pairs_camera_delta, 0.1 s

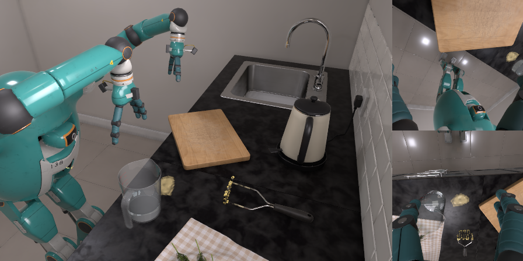R -204 -13 920, 0 83 55, 36 -52 78, 126, tips 0 -75 146, 12 74 147, -12 74 147. L -86 -209 1234, -9 95 30, 18 31 -93, 126, tips 0 102 126, 12 -102 129, -12 -102 129. Camera 712, 0 -83 -55

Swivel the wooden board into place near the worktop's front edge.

R: position x=+0 y=+0 z=+0 | L: position x=+21 y=+37 z=-14 rotation rx=+2.5 ry=-2.9 rz=-0.1 thumb thumb_x=+0 thumb_y=+0 thumb_z=-1 index index_x=+0 index_y=+0 index_z=+0 middle middle_x=+0 middle_y=+0 middle_z=+0
